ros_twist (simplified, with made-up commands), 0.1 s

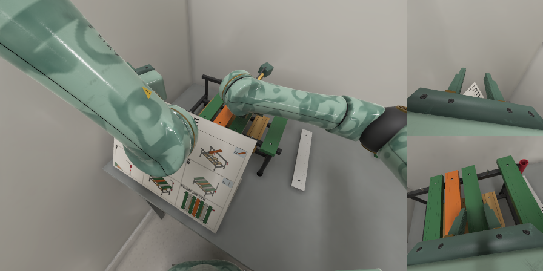R 569 -169 179, 61 -37 -71, -53 -85 -1, 39. L 458 164 377, 81 58 1, 58 -81 1, 43. Base. Camera 159 -3 541, 63 -3 -78, -4 -100 0

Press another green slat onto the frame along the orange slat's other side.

right_twist: {linear: {x: -0.001, y: 0.001, z: -0.041}, angular: {x: 0.00, y: 0.00, z: 0.00}}
right_gripper: {position: 0.029}
left_twist: {linear: {x: 0.000, y: 0.000, z: 0.000}, angular: {x: 0.00, y: 0.00, z: 0.00}}
left_gripper: {position: 0.043}
cmd_vel: {linear: {x: 0.000, y: 0.000}, angular: {z: 0.00}}
